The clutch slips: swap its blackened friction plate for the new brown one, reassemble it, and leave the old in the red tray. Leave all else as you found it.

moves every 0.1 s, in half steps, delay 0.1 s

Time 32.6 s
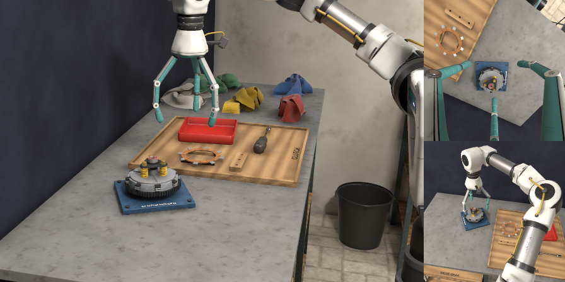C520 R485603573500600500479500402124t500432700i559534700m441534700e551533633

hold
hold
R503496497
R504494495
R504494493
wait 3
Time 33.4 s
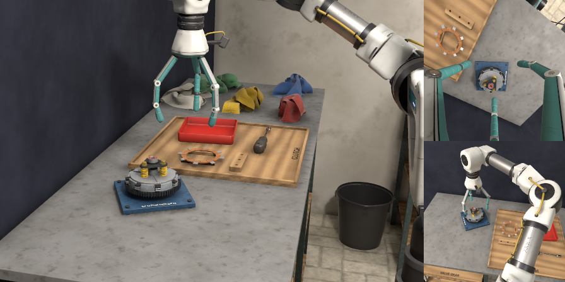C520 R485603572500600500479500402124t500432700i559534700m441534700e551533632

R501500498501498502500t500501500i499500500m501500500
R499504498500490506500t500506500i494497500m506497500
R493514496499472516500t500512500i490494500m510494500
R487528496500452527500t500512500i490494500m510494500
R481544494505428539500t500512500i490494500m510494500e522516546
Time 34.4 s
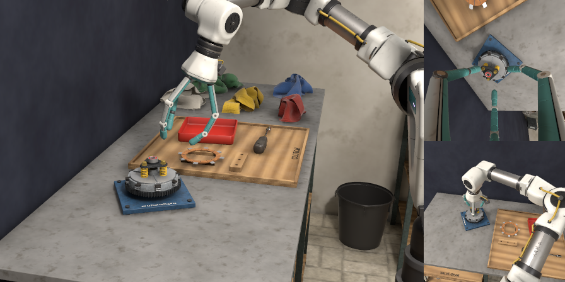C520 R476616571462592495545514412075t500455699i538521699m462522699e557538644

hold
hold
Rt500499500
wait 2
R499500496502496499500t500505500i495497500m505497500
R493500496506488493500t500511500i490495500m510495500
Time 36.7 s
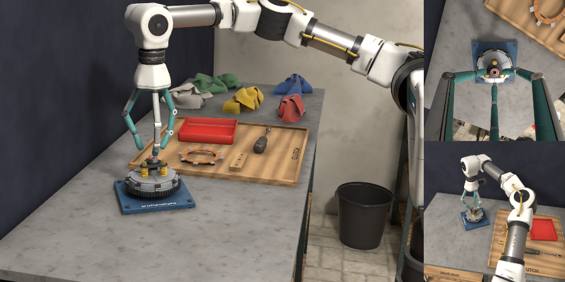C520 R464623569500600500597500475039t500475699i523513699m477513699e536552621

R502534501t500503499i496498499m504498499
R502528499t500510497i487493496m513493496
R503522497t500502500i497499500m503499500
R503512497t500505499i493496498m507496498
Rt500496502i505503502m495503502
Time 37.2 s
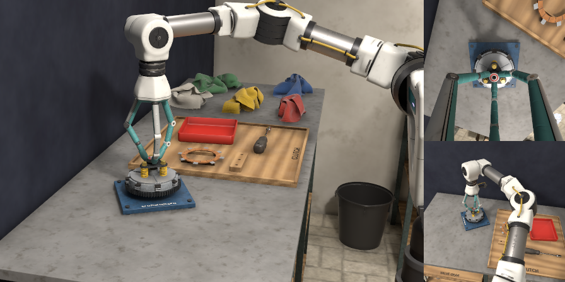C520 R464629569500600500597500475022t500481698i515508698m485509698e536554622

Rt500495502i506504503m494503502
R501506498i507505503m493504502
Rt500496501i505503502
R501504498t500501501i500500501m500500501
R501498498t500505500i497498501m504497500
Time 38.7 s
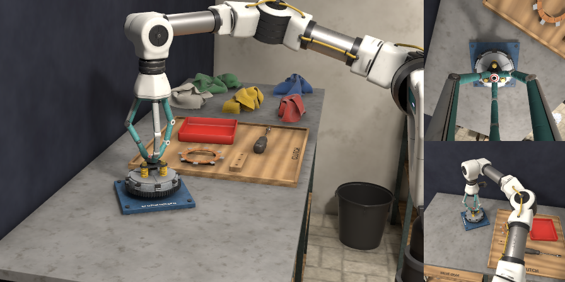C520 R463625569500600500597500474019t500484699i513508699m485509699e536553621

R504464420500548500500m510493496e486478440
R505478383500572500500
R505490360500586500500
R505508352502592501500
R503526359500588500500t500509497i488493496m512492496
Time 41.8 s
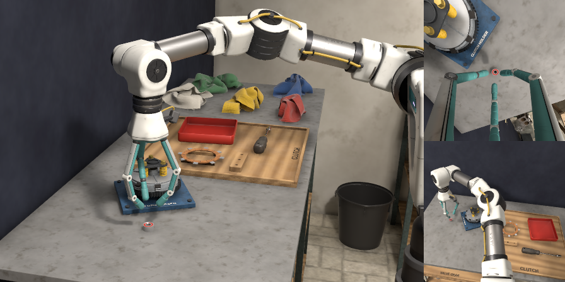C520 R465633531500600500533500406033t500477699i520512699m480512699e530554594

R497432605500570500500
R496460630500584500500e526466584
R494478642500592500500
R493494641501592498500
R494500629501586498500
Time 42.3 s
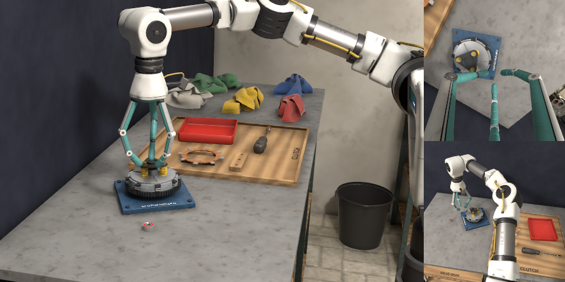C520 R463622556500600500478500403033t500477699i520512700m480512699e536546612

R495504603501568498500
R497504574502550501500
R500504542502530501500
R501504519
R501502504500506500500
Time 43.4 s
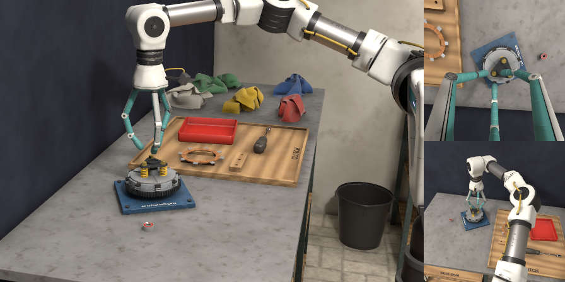C520 R462624575500600500439500421033t500477699i520512700m480512699e539546621

R502502499500474500500t500504500i495497500m504497500
R502506499502466501500t500506500i495497500m505497500
R501506498502462501500t500502499i498499499m502499499
R501506496500462500500t500506498i493496497m507496497
R501506496500464500500t500502500i499499500m502499500
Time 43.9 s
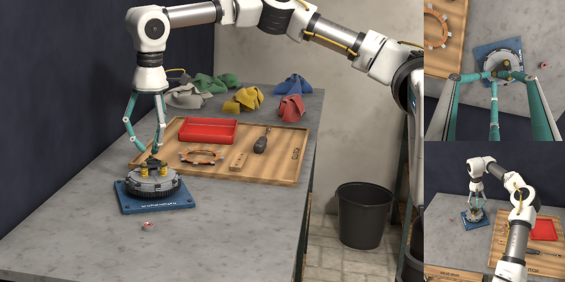C520 R462625575500600500458500409017t500484699i512507698m487508698e538547622

R502512499500474500500t500503499i496497499m504498499
R502516499t500507498i491494497m509495497
R503514497t500499501i502501501m499500501
Rt500500501i500500501m501499500
Rt500496502i506504503m494503503
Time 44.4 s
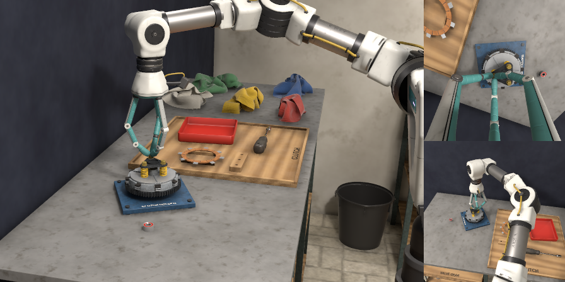C520 R462628575500600500469500405009t500488699i509505699m491505698e538549622

hold
Rm497502501
Rt500503500i498499500m502499500
R501500498t500505500i496498500m505497500
Rt500505500
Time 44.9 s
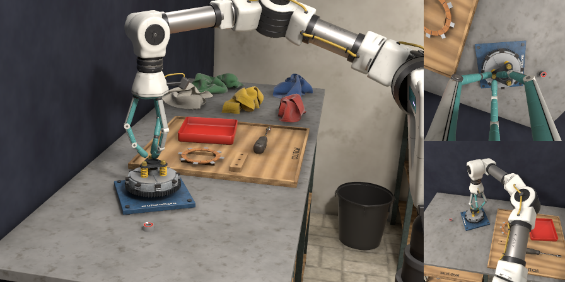C520 R462628575500600500469500405009t500489700i509505699m490506700e538549622

Rt500501500i496498500m505498500
R503500497500492500500t500502499i498499499m502499499
R503500497500450500500t500507498i493496497m507495497
R502500499500402500500t500508497i492495496m509495496
R502500499500368500500
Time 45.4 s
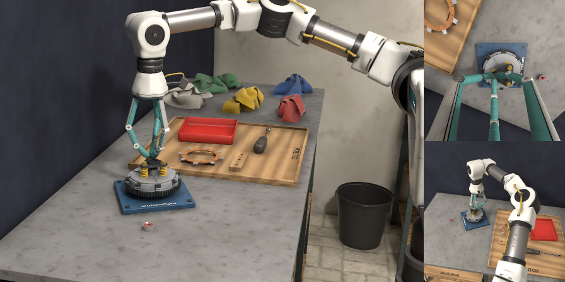C520 R462628575500600500492500400000t500493699i504503698m493503699e538550623

R502502499500354500500t500506498i494496498m508496497
R501504498500350500500t500506498i492495497m509496497e497516503
R501504498500348500500t500507498i491494496m510495496
R501504498502348501500t500508497i489493495m512494495
R501504496500346500500
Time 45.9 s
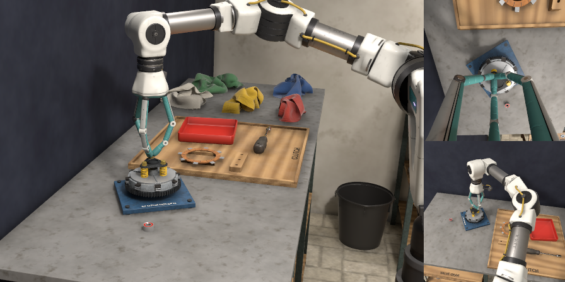C520 R462628576500600500585500447000t500494698i505503698m494502698e537553624

R501504496500346500500t500510496i487492494m514493494
R501504496500348500500
R501504496499348502500
R501504496500348500500
R501504496500348500500
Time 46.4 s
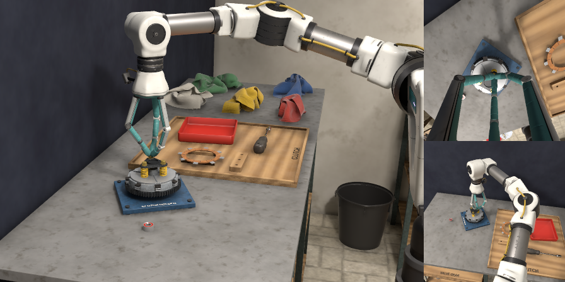C520 R462628576500600500578500563000t500494698i505503698m495503698e537556625

R502504494500348500500
R502504494500348500500e498512501
R502504494500348500500
R502504494500346500500
R502504494500346500500
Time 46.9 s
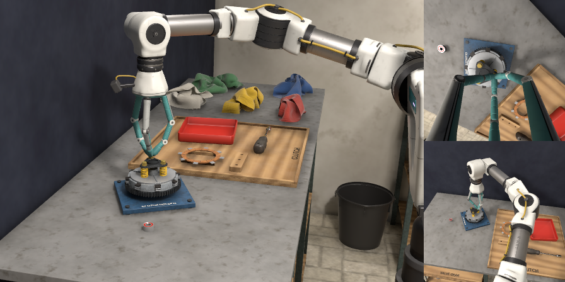C520 R462628576500600500489500599000t500495698i505504698m495503698e536558625

R504504495500348500500
R504504495500348500500
R504504495501348498500
R503504497501348498500
R504504495501348498500e497508497
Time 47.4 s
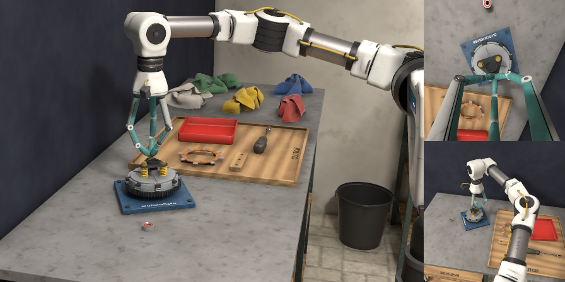C520 R462628576500600500406500533000t500495698i505504698m495503698e536561625

R503504497500356500500
R503504497500396500500
hold
hold
R503504497501496498500
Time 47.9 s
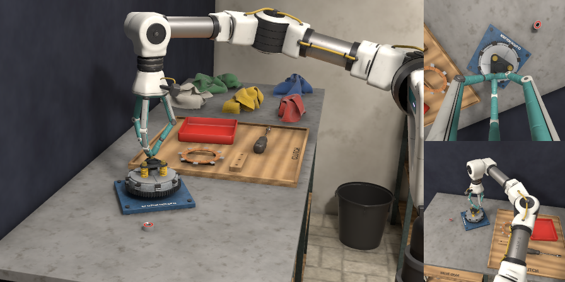C520 R462628576500600500406500467000t500495698i505504698m495503698e536561626

hold
hold
R503502497t500509497
R503498497500508500500t500505498i492494496m509495496
R503494497500546500500t500497500i501500499m500500499
R503492497500592500500t500492501i507503501m494504501
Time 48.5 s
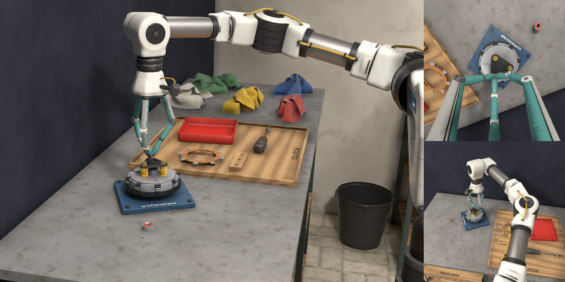C520 R462627575500600500405500469000t500495698i505503698m494503698e536561625

R503492497500626500500t500492502i508504502m493504501
R503494497500640500500
R502496499500644500500
R502496499500644500500
R502496499500644500500e499490496
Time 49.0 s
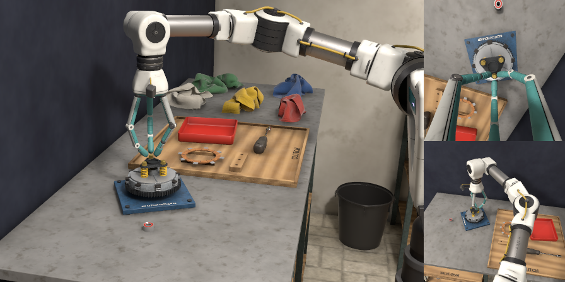C520 R462627575500600500425500566015t500486700i512507699m488507699e536560625

R501498498500644500500
R501498498500644500500
R502498499500644500500
R503498497500644500500
R503498497500644500500
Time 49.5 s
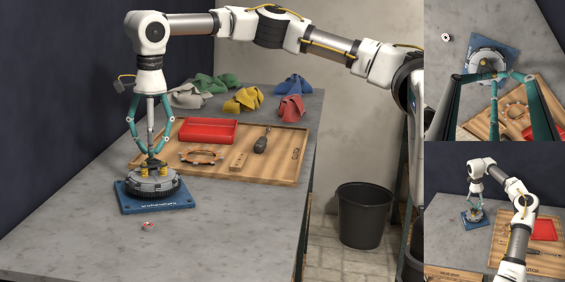C520 R462627575500600499511501599015t500486700i512507699m487507699e536557625

R501498496502644501500
R501498498502644501500e500490494
R501498498500644500500
R503498497500644500500
R503498497500644500500
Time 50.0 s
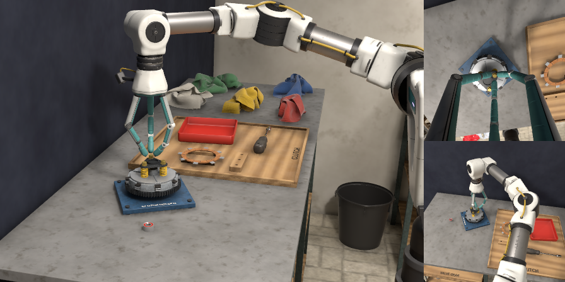C520 R462627575500600500596500528015t500486700i512507699m487507699e537555625

R503498497500644500500e502486494
R503496497500644500500
R502498499500644500500
R501498498500644500500
R501498498500644500500
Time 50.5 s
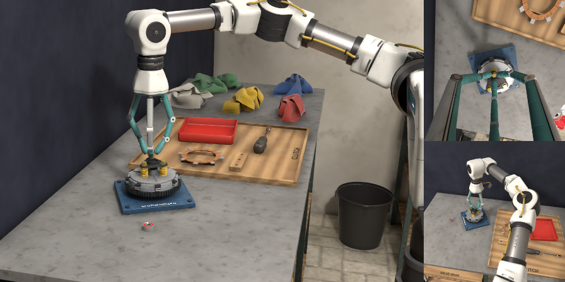C520 R462627575500600500578500437015t500486700i512507699m487507699e538551624

R503498497500644500500
R503498497500644500500
R502502499500644500500
R501506498500636500500
R501506498500596500500
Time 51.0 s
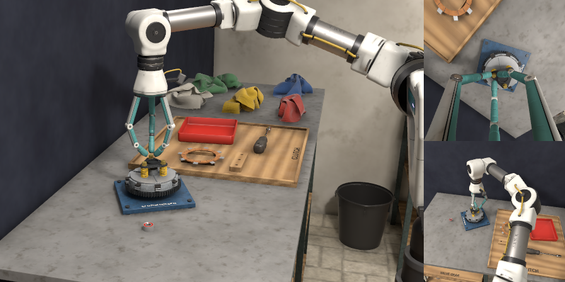C520 R462627575500600500473500404015t500486700i512507699m487507699e538549623

R501504496500550500500e498496491
hold
R502498499
hold
hold
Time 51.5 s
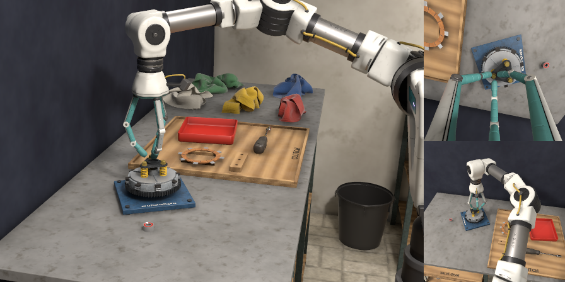C520 R462628575500600500452500412016t500486700i512507700m487507699e538548622

hold
R502500499t500505500i496497500m504498500
hold
R502502499t500506500i496497500m504498500
R501502496500492500500t500500499i496498500m504498500
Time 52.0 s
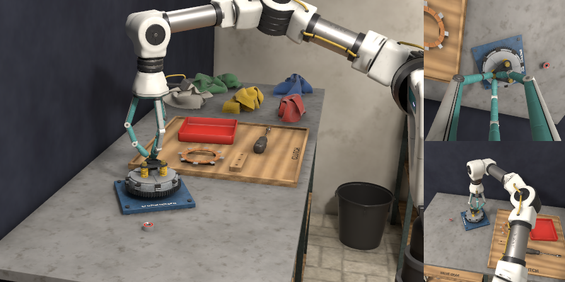C520 R462628576500600500452500412007t500490700i509505699m491506699e538548622

R501500496500454500500t500502499i499500500m500499500
R501500496500408500500t500507498i494497498m505496498
R502500499500372500500t500512496i489494495m511494495
R501500498500360500500t500514495i486491493m516493493
R501500496502356501500t500511496i489491495m514494495
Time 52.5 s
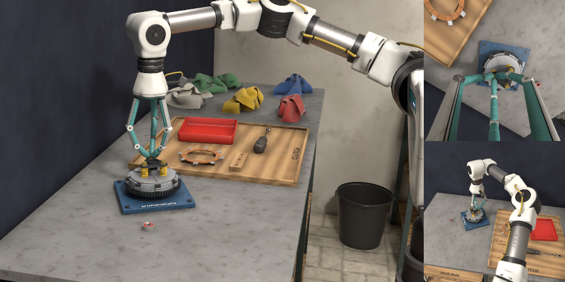C520 R462628576500600499514499401000t500495698i505504698m494503698e538550623

R501504496502356501500t500506498i493495497m508496497
R501504496502354501500t500507498i491494497m509496497
R501504496500356500500i490494496m510495496
R501504496500356500500t500509497i488493495m512494495
R501504496500356500500e496512501
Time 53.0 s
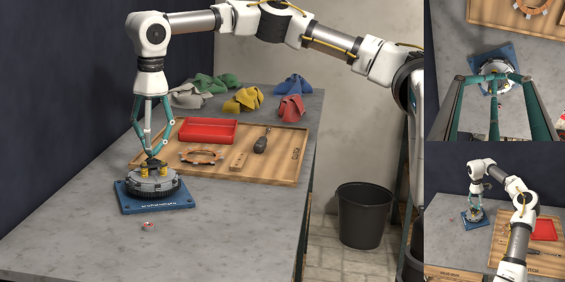C520 R462628576500600500593500464000t500495698i505503698m494503698e537554624

R501504496500354500500
R502504494502354501500
R502504494500354500500
R502504494500356500500
R502504494500356500500
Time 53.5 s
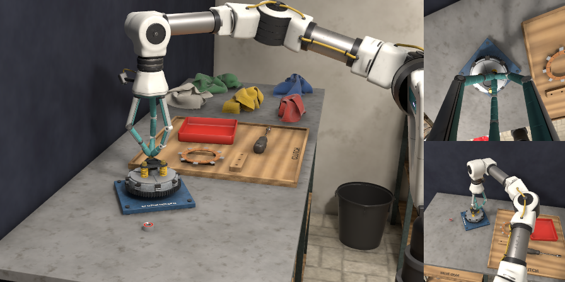C520 R462628576500600500576500565000t500495698i505504698m494503698e537556625

R504504495500356500500
R503504497500354500500
R503504497500354500500
R503504497500354500500
R503504497500356500500e494512498
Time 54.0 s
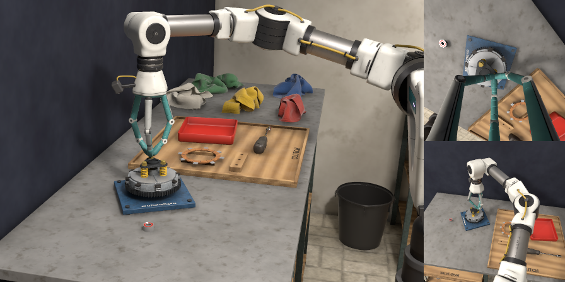C520 R462627576500600500480500598000t500495698i505504698m494503698e536559625

R503506497500356500500
R503506497500356500500
R503506497500354500500
R501506496502354499500
R501506496502354501500
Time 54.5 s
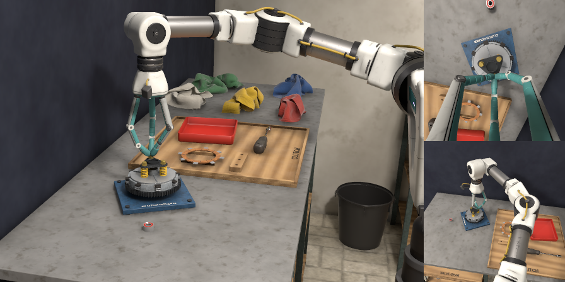C520 R462627576500600500402500519000t500495698i505504698m494503698e536561625

R501506496500364500500
R503506497500404500500
R501506496501448498500
hold
hold
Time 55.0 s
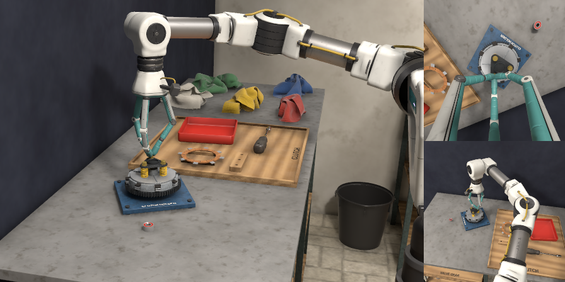C520 R462627576500600500406500467000t500495698i505504698m494503698e535562625

R503506497500500500500
hold
hold
R501502496m512493495
R501498496500508500500t500504498i493495497m508496497
R501494496500548500500t500496500i501499499m500500499e499490496
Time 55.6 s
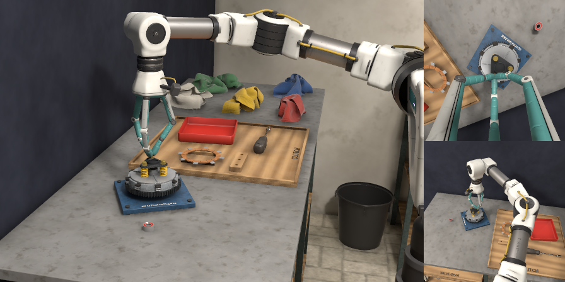C520 R462627576500600500406500467000t500495698i505504698m494503698e535562625

R503490497500594500500t500491501i507503501m494504501
R503490497500628500500i508504502
R503492497500640500500m495503502
R502496499500642500500t500498501
R502498499500644500500
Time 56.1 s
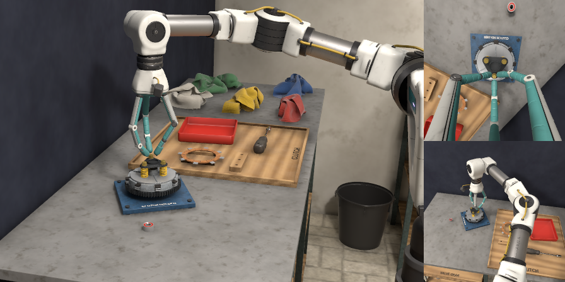C520 R462626575500600500408500539015t500486699i512507700m488507699e536559625

R502498499500644500500
R502498499500644500500
R501498496500644500500e501490496
R501498496500644500500
R503498497500644500500
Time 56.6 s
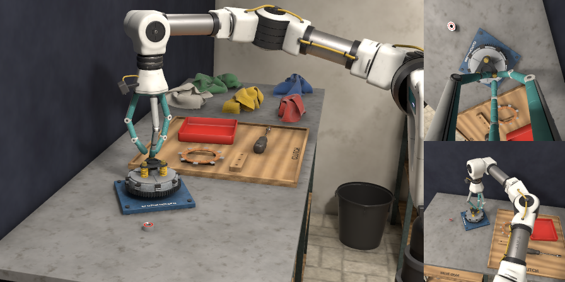C520 R462626575500600499501501600016t500485700i512507700m488507700e536557625

R502498499500644500500
R502498499500644500500
R501498498500644500500
R501498496500644500500
R503498497500644500500e500488494
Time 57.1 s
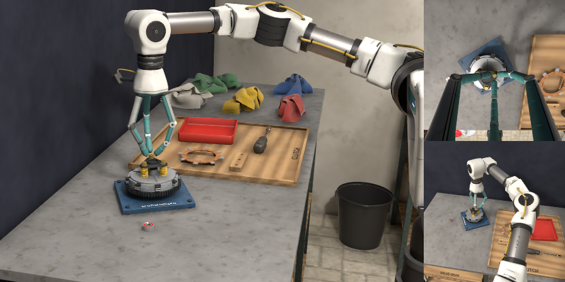C520 R462626575500600499588501547016t500485700i512507700m488507700e537556625

R503498497500644500500
R503496497500644500500
R502498499501644498500
R501498498501644498500
R501498498500644500500
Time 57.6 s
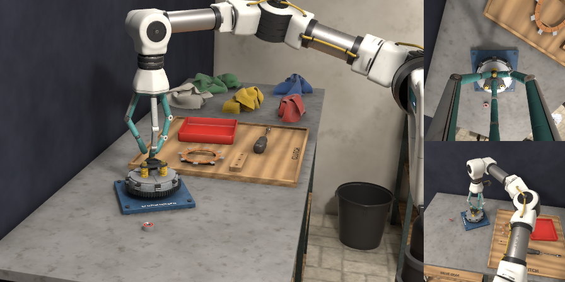C520 R462626576500600500584500446016t500485700i512507700m488507700e537553624

R503498497502644501500e501484490
R503498497500644500500
R501498496500644500500
R501504496500644500500
R501510498500636500500
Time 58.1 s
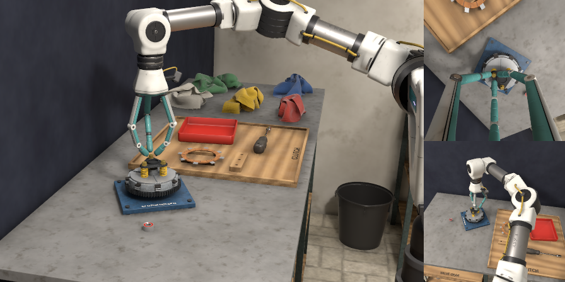C520 R462626575500600500503500400016t500485700i512507700m488507700e538549622

R502508499500596500500
R502502499500550500500
R502498499
hold
hold
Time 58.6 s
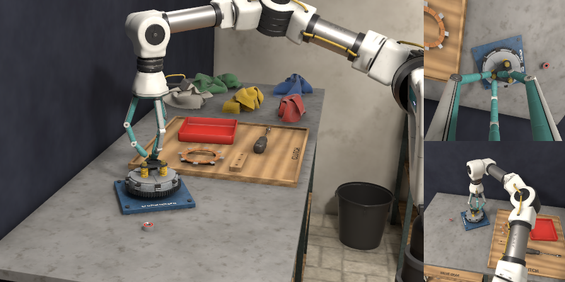C520 R462628575500600500452500412016t500485700i512507700m488507700e538548622

R502500499t500503500i497498500m503498500
R502502499t500506500i495497500m505497500
Rm505497500
R501502498500492500500t500506500i501500500m501500500
R501502498500452500500t500505498i495497498m506496497
R501502498500408500500t500507496i490494496m510494495
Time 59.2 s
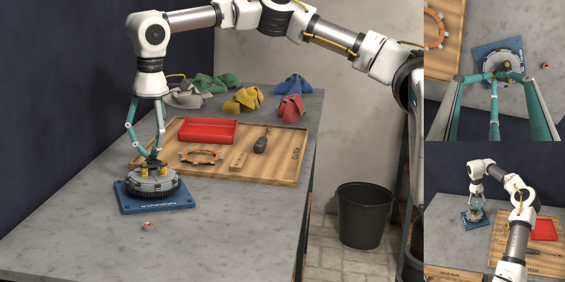C520 R462628575500600500455500411008t500490701i510506700m491506700e538549622

R501500496500372500500t500508496i490494496m511493495
R503500497502360501500t500510496i490494496m513493495
R503500497500356500500t500511497i489493496m514493495
R501500496500356500500e496514501
R501500496500356500500t500509497i491494496m512493495
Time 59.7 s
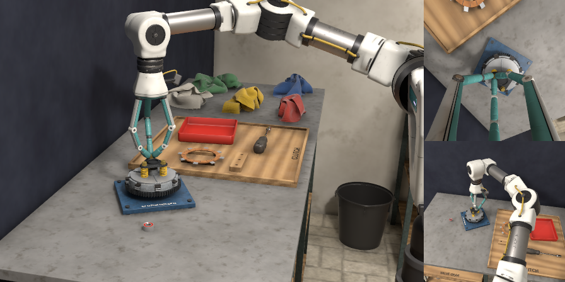C520 R462628576500600500545500410004t500491699i507504699m493504699e537552624

R503504497502356501500t500506498i494496498m507496497
R503506497502356501500t500505498i493496497m508496497
R501506496500356500500i491495497m509495497
R501506496500356500500t500507498i490494496m511494496
R501506496500356500500t500508497i488493495m512493495
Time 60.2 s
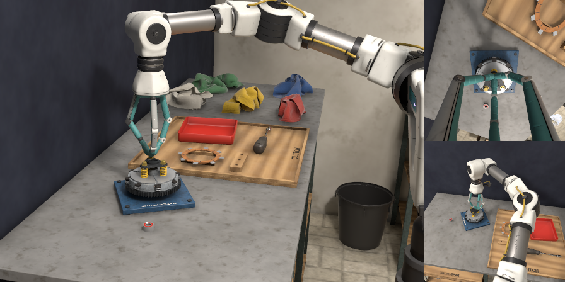C520 R462627575500600500600500496000t500494698i506503698m495503698e537555624

R501506496500356500500t500509497i487493495m513493495
R501506496500356500500
R501506496500356500500e496514501
R501506496500356500500
R501506496500356500500
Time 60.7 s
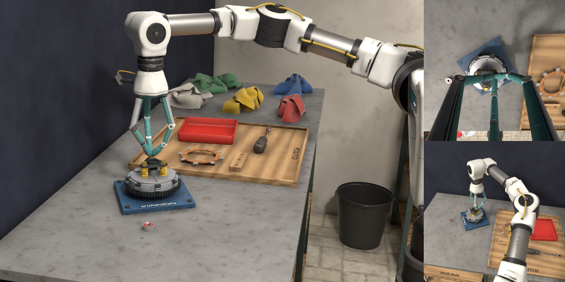C520 R462627576500600500552500585000t500495698i506503698m495503698e536557625

R501506496500356500500
R501506496500354500500i487492494
R501506496500354500500
R501506496500356500500m513492494
R502506494500356500500
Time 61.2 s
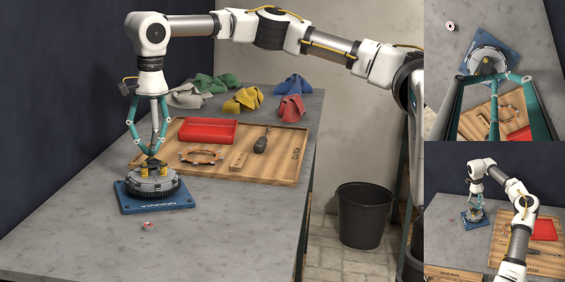C520 R462627576500600500441500581000t500495698i505504698m495503698e536560625

R502506494500356500500e496510499
R502506494500356500500
R502506494500356500500
R504506495500364500500
R504506495501402498500
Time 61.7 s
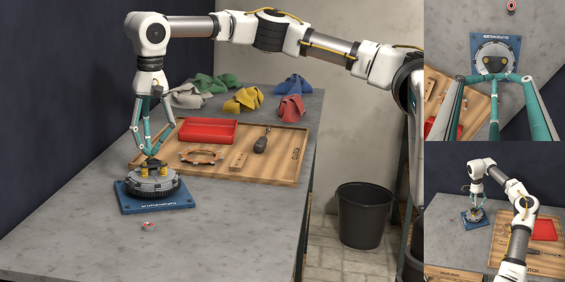C520 R462627576500600500401500489000t500495698i505504698m495503698e536561625

hold
hold
R504506495500496500500
hold
hold
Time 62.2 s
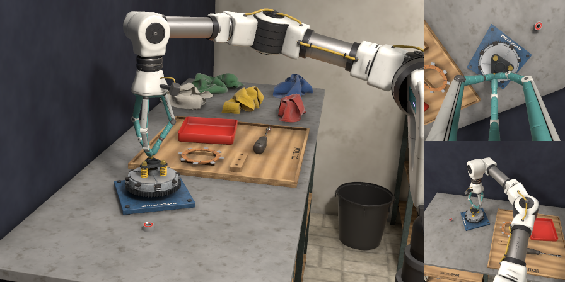C520 R462627576500600500406500466000t500495698i505504698m495503698e536561625

R503504497
R503500497501510498500t500504498i492495496m509495496
R503494497500548500500t500496501i501500500m500500499
R504490495500594500500t500491501i507503501m493504501
R503490497500628500500t500491502i507504502m493504502
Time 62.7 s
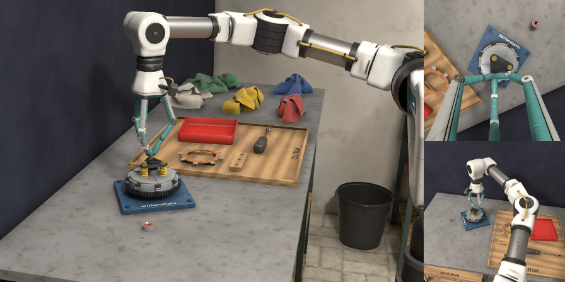C520 R462627575500600500401500488004t500491698i507504698m493504698e536561625

R503492497500642500500e501488496
R501496498500644500500
R502498499500644500500
R502496499500644500500
R502498499500644500500
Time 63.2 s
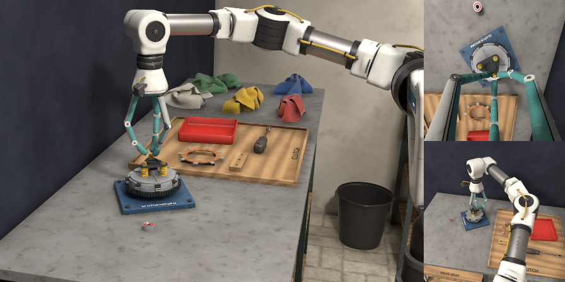C520 R462626575500600500441500581015t500485700i512507700m488507700e536559625

R501498498500644500500
R501498496500644500500
R503498497500644500500e499490496
R503498497500644500500
R503498497502644501500
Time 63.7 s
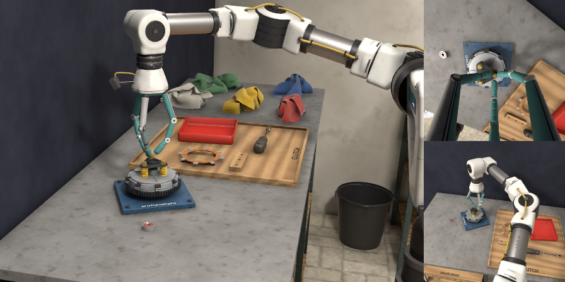C520 R462626575500600500542500591015t500485700i512507700m488507700e537556625

R501498496500644500500
R502498499500644500500
R502498499500644500500
R502498499500644500500e500488494
R501498496500644500500
